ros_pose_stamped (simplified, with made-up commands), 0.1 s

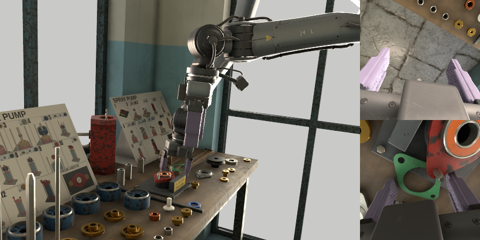R 278 -179 22, 13 6 -99, 91 39 14, 80. L 199 276 274, 5 7 -100, -7 -100 -7, 94. Base. Camera 174 1028 452, 8 -98 -18, -99 -9 7
right_pose: {position: {x: 0.2782, y: -0.1785, z: 0.0222}, orientation: {x: 0.550, y: 0.833, z: 0.058, w: 0.037}}
right_gripper: {position: 0.0799}
left_pose: {position: {x: 0.1989, y: 0.2757, z: 0.2741}, orientation: {x: -0.998, y: 0.035, z: -0.024, w: 0.035}}
left_gripper: {position: 0.0940}
base: {forward: 0.0000, left: 0.0000, turn_left: 0.000}

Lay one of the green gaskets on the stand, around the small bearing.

right_pose: {position: {x: 0.2777, y: -0.1788, z: 0.0175}, orientation: {x: 0.550, y: 0.832, z: 0.057, w: 0.037}}
left_pose: {position: {x: 0.1988, y: 0.2756, z: 0.2739}, orientation: {x: -0.998, y: 0.035, z: -0.024, w: 0.035}}
base: {forward: 0.0000, left: 0.0001, turn_left: 0.000}
